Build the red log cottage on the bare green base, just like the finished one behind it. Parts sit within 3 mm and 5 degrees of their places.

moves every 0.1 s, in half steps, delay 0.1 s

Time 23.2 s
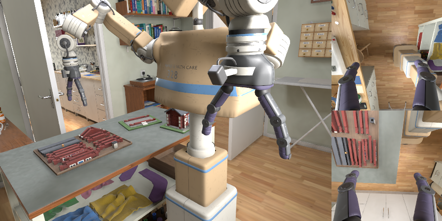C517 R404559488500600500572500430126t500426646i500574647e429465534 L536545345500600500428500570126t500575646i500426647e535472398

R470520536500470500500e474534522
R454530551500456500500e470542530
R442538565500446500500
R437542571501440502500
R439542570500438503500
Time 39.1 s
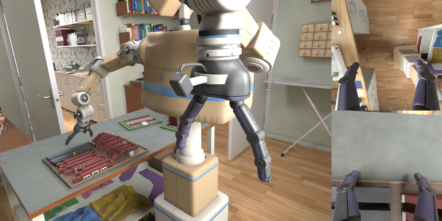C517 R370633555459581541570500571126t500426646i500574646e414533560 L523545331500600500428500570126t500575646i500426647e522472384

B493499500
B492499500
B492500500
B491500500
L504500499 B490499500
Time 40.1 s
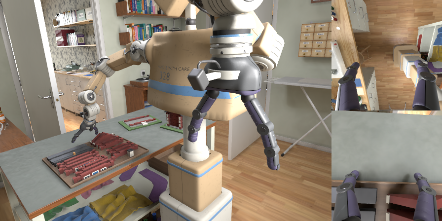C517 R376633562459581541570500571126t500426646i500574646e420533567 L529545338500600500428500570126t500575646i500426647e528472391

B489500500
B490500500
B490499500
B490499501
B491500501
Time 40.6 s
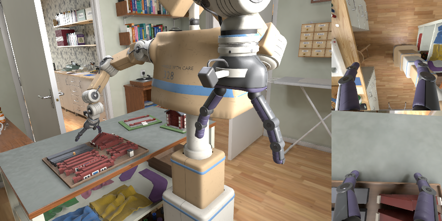C517 R380633566459581541570500571126t500426646i500574646e423533571 L532545342500600500428500570126t500575646i500426647e532472395

B491500500
B492500500
B493499500
B494499500
B495500500
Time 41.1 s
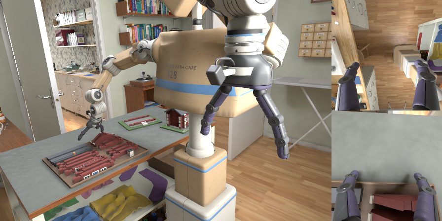C517 R383633569458581541570500571126t500426646i500574646e426533574 L535545345500600500428500570126t500575646i500426647e535472398

B496500500
hold
B499500500
hold
hold
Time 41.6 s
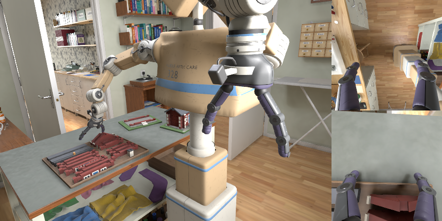C517 R384633570459581541570500571126t500426646i500574646e427533576 L536545346500600500428500570126t500575646i500426647e536472400

hold
hold
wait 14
R508496506499508498500t500510500i500488500
R516496513497520497500t500513500i500487500
R529494528495540497500t500512500i500488500
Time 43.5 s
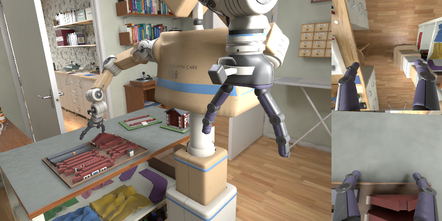C517 R384633571461582542573500568119t500431646i500567647e427533576 L536545346500600500428500570126t500575646i500426647e536472400

R540492542491560495500t500508500i500488500
R551492551486574493500t500506500i500490500
R556492557486582493500t500505500i500495500
R559492560486584496500t500506500i500496500
R559492560485584497500t500499501i500493501
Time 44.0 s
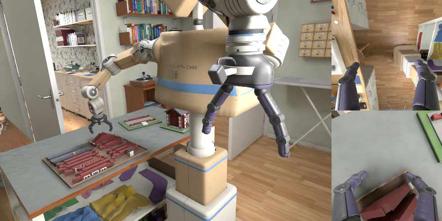C517 R396633583492588548599500516092t500445646i500553647e427532576 L536545346500600500428500570126t500575646i500426647e536472400

R557490559483582501500t500511501i500474498
R557490559485582504500t500502500i500499500
R557492559487582506500t500505500i500498500
R559492560485584507500t500498499i500513500
R559492560485582510500
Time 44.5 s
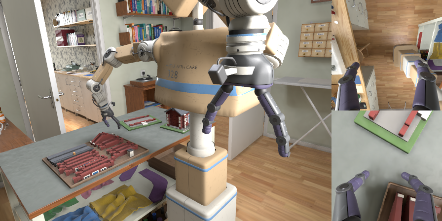C517 R411632598519593530583501444077t500450647i500543647e429522580 L536545346500600500428500570126t500575646i500426647e536472399

R561490563488584513500
R564490561490584513500t500499500
R563492559492584515500
R562492558496582517500
R563492559497584518500
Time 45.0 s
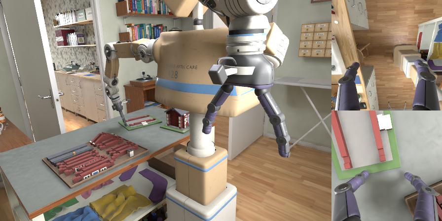C517 R427630614522597506522501403085t500449646i500550646e430513583 L536545346500600500428500570126t500575646i500426647e536472399

R562494558500582518500
R563494557501584517500
R562494555504582517500
R562494552506582516500
R556498547507576515500
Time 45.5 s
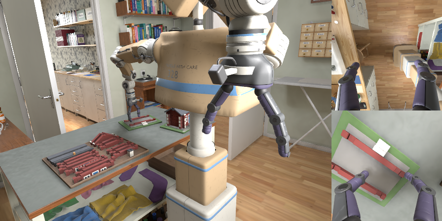C517 R443629629508600497451502413085t500449646i500550646e436522588 L536545346500600500428500570126t500575646i500426647e536472399

R545504538506562510500
R531506524504540507500
R516506513502520506500
hold
R504500502
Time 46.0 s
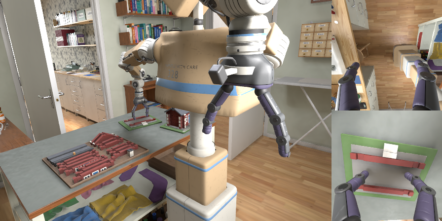C517 R450631637500600500421500438085t500449646i500550646e444530593 L536545346500600500428500570126t500575646i500426647e536472399

R503498500500500500500
hold
R502498499
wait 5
R503498500
hold
hold
R502498499
hold
hold
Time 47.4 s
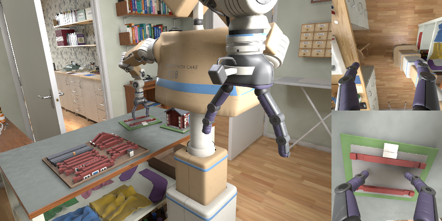C517 R450631637500600500421500439085t500449646i500550646e445530593 L536545346500600500428500570126t500575646i500426647e536472399

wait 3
R500506503
R495514504
R497524503
R498530501
R506524498
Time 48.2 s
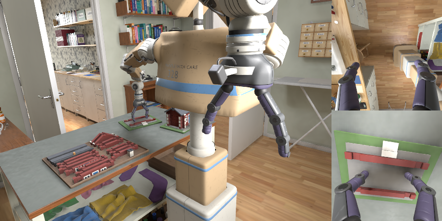C517 R449635637500600500421500439085t500449646i500550646e447533593 L536545346500600500428500570126t500575646i500426647e536472399

R511512491
R514506486
R516504481
R517504480i500499501
R519506479
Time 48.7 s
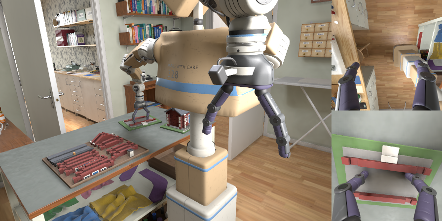C517 R451637635499600500421500439086t500448646i500551646e446534593 L536545346500600500428500570126t500575646i500426647e536472399

R523506475t500501500
R528506468
R531506466
R530506464t500501500
R528506468i500498501
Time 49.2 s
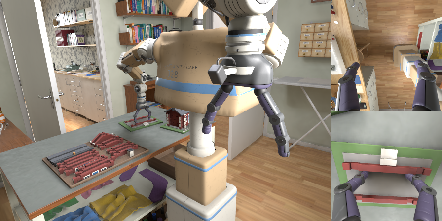C517 R454637630499600501420499440087t500449646i500551646e443531591 L536545347500600500428500570126t500575646i500426647e536472399

R524506472
Rt500501500
R512502487
R508488494
R504472499i500497501
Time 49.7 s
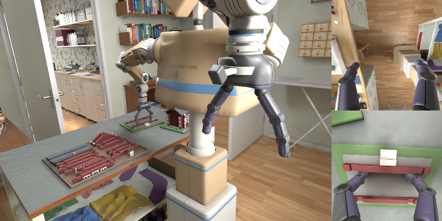C517 R457637627499600500421499439086t500449646i500551647e442530591 L536545346500600500428500570126t500575646i500426647e536472399

R500462503i500498501
R500466503
R501480502i500501499
R501492502500500500500t500499500
hold
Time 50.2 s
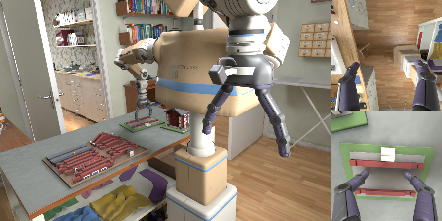C517 R457631627500600500421500439083t500449646i500549647e440525590 L536545346500600500428500570126t500575646i500426647e536472399

R503496500i500501500
hold
hold
R503498500
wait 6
R501498492500496500500t500510496i500488493
R498498476500488500500t500513492
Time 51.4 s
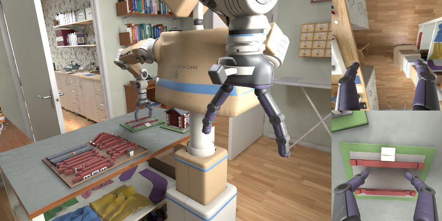C517 R457631627500600500421500439085t500449646i500551647e440525590 L536545346500600500428500570126t500575646i500426647e536472399

R492498450500474500500i500486487
R488498424500462500500t500508492i500488489
R484498406500454500500t500511491i500489492
R483498396500448500500i500490496
R484498394499446498500i500491498
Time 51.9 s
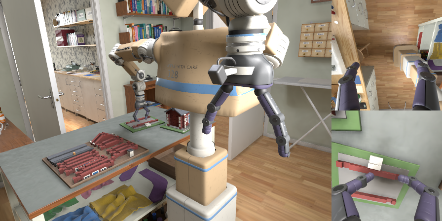C517 R454631613500600500439500421047t500466635i500530632e434517586 L536545346500600500428500570126t500575646i500426647e536472399

R485500395499448498500t500503498i500489499
R482500398500448500500t500503499i500495500
R482498395500446500500t500505500i500495500
R482498395499446498500t500506500i500497500
R485498398499448498500
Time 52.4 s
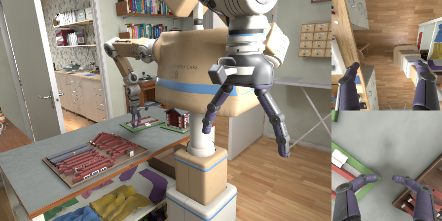C517 R449631585500600501483501402028t500474630i500519631e430508582 L536545346500600500428500570126t500575646i500426647e536472400

R483500396500448500500t500504500
R485500398500450500500t500504500
R485500398499448498500
R483500399500448500500t500500499i500498499
R483500396500448500500t500503498i500493497
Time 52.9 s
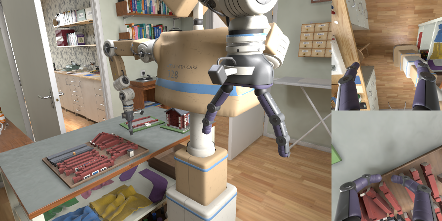C517 R444632558500600500529500404019t500481630i500516630e429511582 L536545346500600500428500570126t500575646i500426647e536472400

R483500399500448500500t500501499i500498499
R485502411500454500500t500504499i500494498
R488504429501464502500t500501501i500504502e491574468
R495506454503476500500
R500508479503488500500
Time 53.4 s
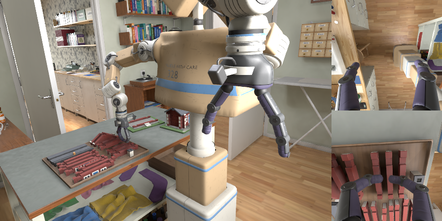C517 R439633534500600499566499425011t500484629i500511629e428530578 L536545346500600500428500570126t500575646i500426647e536472400

R503506495500496500500
hold
R503498503500500500500
hold
R503496500
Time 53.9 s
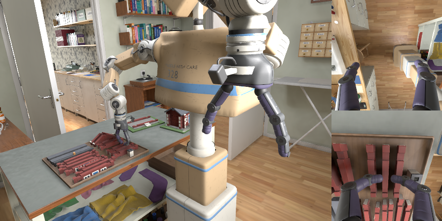C517 R438634531500600500570500429016t500484630i500516631e428534576 L536545346500600500428500570126t500575646i500426647e536472400

hold
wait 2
R503500503
R503504503500498500500
R501512504
R501518504
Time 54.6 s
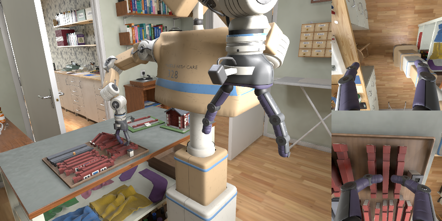C517 R438635531500600500571500429016t500484630i500516631e428534576 L536545346500600500428500570126t500575646i500426647e536472400

R501514502
R503508500
hold
R503500500
hold
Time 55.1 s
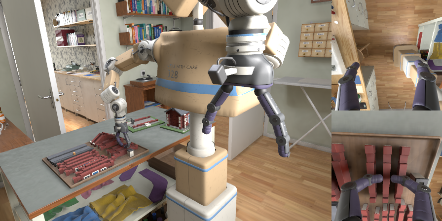C517 R438638531500600500571500429016t500484630i500516631e428536576 L536545346500600500428500570126t500575646i500426647e536472400

hold
Rt500505500i500495500
hold
Ri500495500
Rt500499500i500499499
Rt500502498i500494496
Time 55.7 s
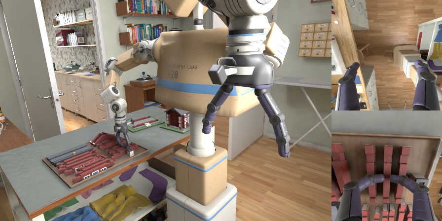C517 R438638531500600500571500429010t500487630i500514631e428536576 L536545346500600500428500570126t500575646i500426647e536472400

Rt500506496i500489493
Rt500509494i500486492
hold
hold
R503490500
